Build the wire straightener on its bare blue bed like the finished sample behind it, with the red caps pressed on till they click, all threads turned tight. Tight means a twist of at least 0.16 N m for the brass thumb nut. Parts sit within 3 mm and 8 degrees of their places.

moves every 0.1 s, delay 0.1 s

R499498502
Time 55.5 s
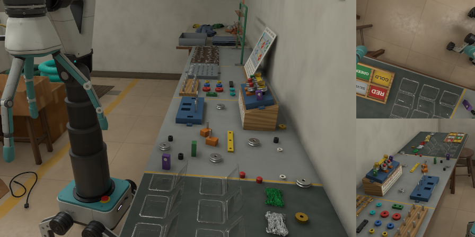C525 R436566372500600500533500594175t500404700i583548700m417548700e347500396

R501501507t500506500i495497500m505497500
R505505515500499500500t500512500i490494500m510494500
R511512528500498500500t500511500i490494500m510494500
R517519541500496500500t500511500i491495500m509495500
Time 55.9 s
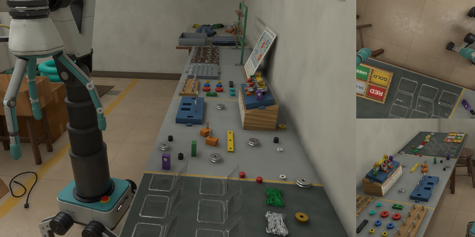C525 R437567375500600500532500595156t500415700i573542700m427542700e348501395

R521524550500495500500t500511500i490495500m510495500
R523527556500493500500t500511500i491495500m509495500
R524528558500492499500t500511500i491495500m509495500
R525528559500492499500t500511500i491494500m509494500
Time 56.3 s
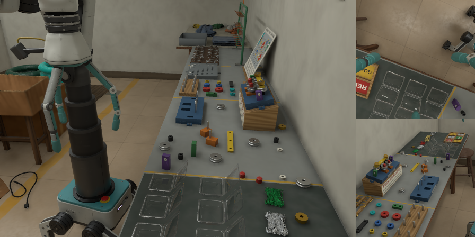C525 R445576392499600500525500597128t500430700i561536700m439536700e354503393

R525527559500491499500t500511500i491494500m509494500
R524528559500491500500t500511500i490494500m510494500
R524528559500490500500t500511500i490495500m510495500
R524528559501490500500t500511500i490495500m510495500
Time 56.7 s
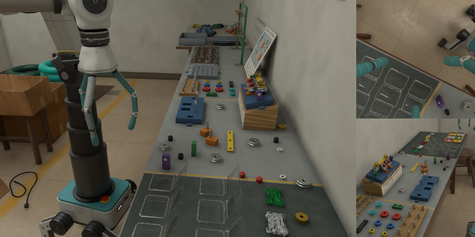C525 R454586411500600499515501599098t500446700i548528700m452528700e366510389

R524528559501490500500t500512500i490494500m510494500
R524528559501490499500t500512500i490494500m510494500e547527499
R524528559500490499500t500512500i490494500m510494500e548528501
R524527558500490499500t500512500i489494500m511494500
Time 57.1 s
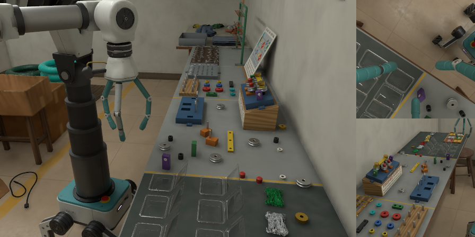C525 R463596431500600500503500600067t500462700i535520700m465520700e383520388

R524528558500490500500t500513500i489494500m511494500
R524528558500490500500t500506500i490494500m510494500
R524528559500490500500t500504500i495497500m505497500
R524528559500490499500t500504499i497498499m503498499
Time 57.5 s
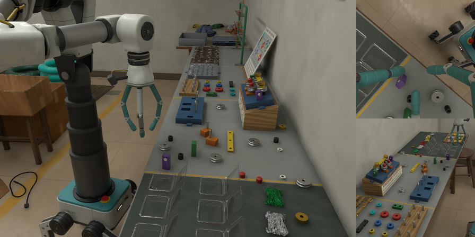C525 R472606450499600500492500600041t500473700i523513700m477513700e402532392

R524528559500490499500t500501500i499499500m501499500
R524528559500491499500
R524528558500492499500t500499500e548529532
R524528558500493499500
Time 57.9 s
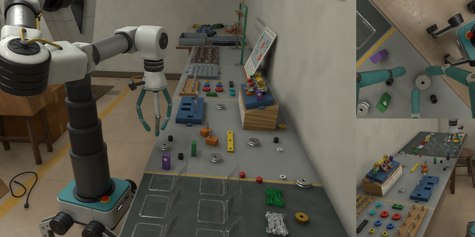C525 R481616469500600500481500598038t500474700i522513700m478513700e421544401

R523528556500493499500
R522528553500494499500
R518526543
R512523531500497500500
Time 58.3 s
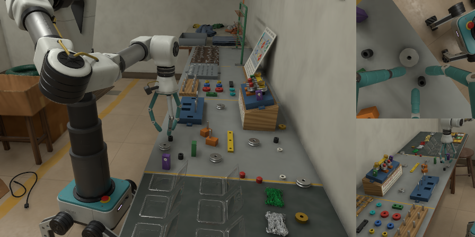C525 R489626486500600500474500597038t500475699i522513700m478513700e435553413

R507516517
R502508508
hold
hold
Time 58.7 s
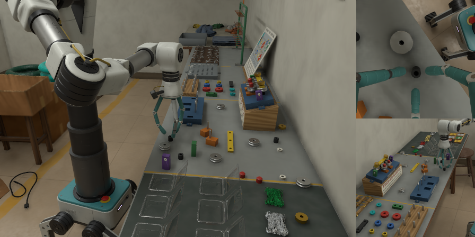C525 R491630491500600500472500596038t500475699i522513700m478513700e437555417

R499499501
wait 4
R499498502
hold
hold
hold
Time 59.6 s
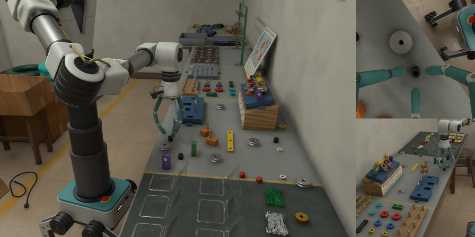C525 R490630491500600500472500596038t500475699i522513700m478513700e437555417

R499500501i499500500m501500500
R498505500t500506500i494497500m506497500
R497511498t500511500i489494500m511494500
R497514498t500507500i495497500m505497500
R498513499t500504499i493496498m507496498
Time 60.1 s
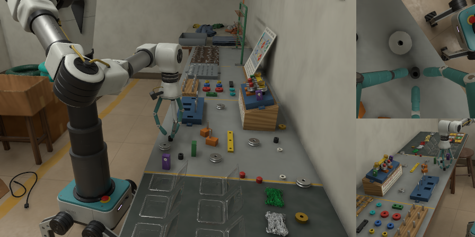C525 R490632490500600500472500596020t500483699i514508700m486508700e436556417

R499509501t500502500i498498500m503499500
Rt500502500i496498499m504498499
R499502501t500507498i491495497m509495497
Rt500512495i484491493m515491493
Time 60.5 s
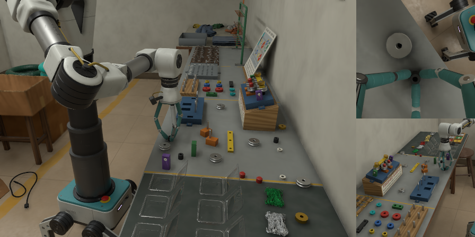C525 R490635490500600500472500596015t500485699i512507699m489507699e436557417

Rt500513495m515490493
Ri486491494
hold
Rm514489494
Rm513489494
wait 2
R503496509
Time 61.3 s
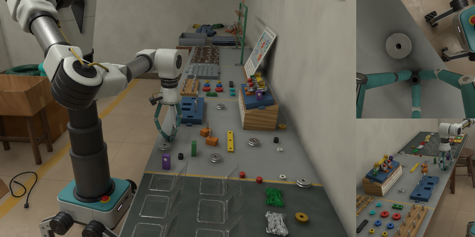C525 R490635490500600500472500596012t500486698i510506698m490507698e436557417

R507492517
R513485531
R517480541
R520476550m513488494
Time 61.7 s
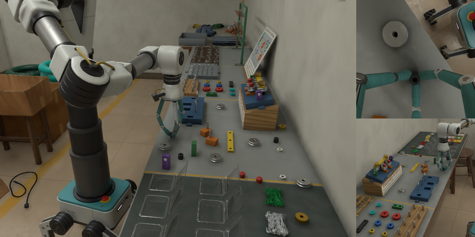C525 R493632498500600500472500596012t500486698i510506698m490507699e442558423

R522474554
R523473556
R524473556
R523473557
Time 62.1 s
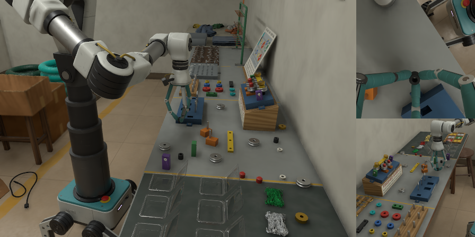C525 R502623516500600500472500596012t500486698i510506698m490506699e456557438

R523472557
R523473557
R523473556500500499500
R522476555i488491494m513487493
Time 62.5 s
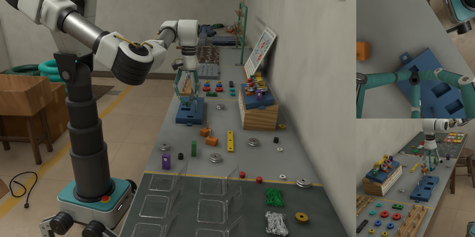C525 R510614534500600499472500596012t500486698i508506698m489507699e467553455

R521478552i490491495
R518485546
R516493540
R513504531
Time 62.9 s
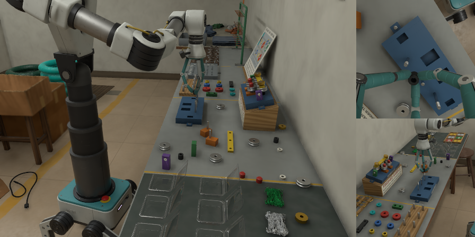C525 R517609550500600499472501596012t500485698i508505698m489506699e473548471

R509513522
R505518513
R502519507
R500514503
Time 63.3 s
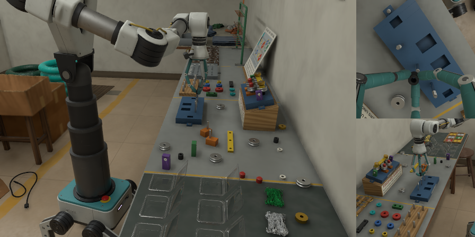C525 R520614556500600499472501596012t500485698i508505698m489506699e473549477

Ri491492496m513486493
hold
hold
hold
R495498501
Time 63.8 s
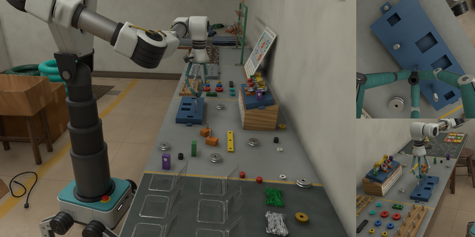C525 R520616556500600500472501596012t500485698i508505698m489506699e473550478

R492498502499500499500
R492498502
Ri492492497
R498499501500500499500
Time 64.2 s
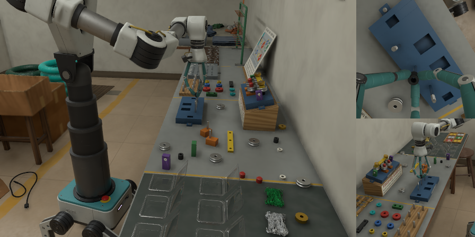C525 R519616556501600499472501596012t500485698i509505698m489506699e473550477

hold
hold
hold
R499500501500500501500
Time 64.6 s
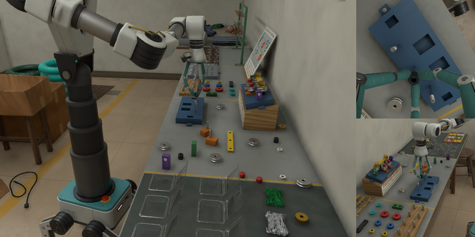C525 R518616556502600499473502596012t500485698i509505698m489506698e473550477

R500501501
R500503501
R500505501
R499507501
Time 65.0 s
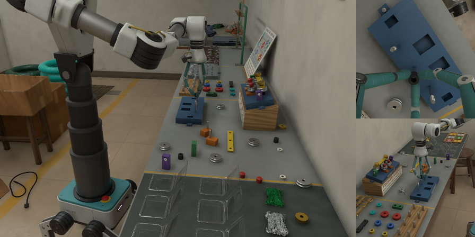C525 R519617556501600499473501596012t500485698i509505698m489506698e473550477

R499510501
R499517501i493493496m512486493
R499523501
R499525501
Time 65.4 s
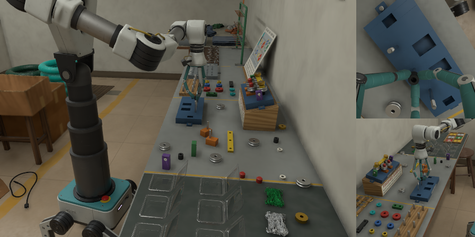C525 R518622556501600499472501596012t500485698i509505698m489505698e472552478

R499523501e497506502
R499515501
hold
hold
